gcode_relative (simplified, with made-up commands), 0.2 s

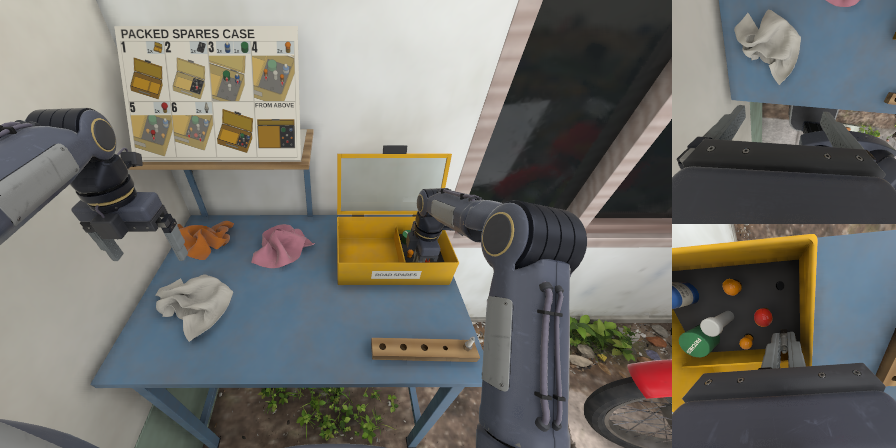R 600 -237 63, 0 0 -100, -100 -1 0, 9. L 411 344 313, 0 0 -100, 1 -100 0, 110. Base. Head 0 41. Camera 57 0 696, 75 0 -66, 0 -100 0

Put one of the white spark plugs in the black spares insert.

T1 G91 G1 X0.1 Y-0.2 Z1.0 A-0.3 B0.1 C0.0 S24.5
